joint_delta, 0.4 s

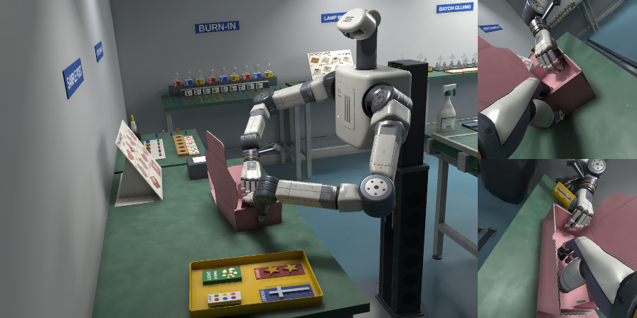R joints 70 43 -96 106 81 -34 -16, 470 -45 837, 2 8 -100, 24 97 9, 42, tips 15 21 124, 21 76 125, 4 80 125, -13 80 122, -28 82 109. L joints 36 44 -47 93 98 -61 -62, 503 135 836, 2 -25 -97, -10 96 -25, 6, tips 14 -36 124, 21 -57 125, 4 -57 124, -13 -57 122, -28 -59 109. Torso joints 702. Base. Camera 815 1592 1544, -16 -94 -31, -98 19 -7

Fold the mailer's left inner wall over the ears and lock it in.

R496539480576422511576510t500491501i500503500m500499500r500500500l500500500 L514484492487512464466494t500494498i500503499m500502499r500502499l500501499
